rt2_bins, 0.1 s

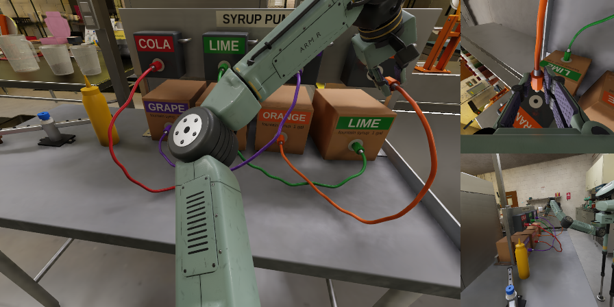R 804 -211 290, 44 -54 -72, -10 77 -63, 24. Camera 241 22 429, 79 20 -57, 25 -97 0

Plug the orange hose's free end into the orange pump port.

0 133 129 128 128 128 127 255
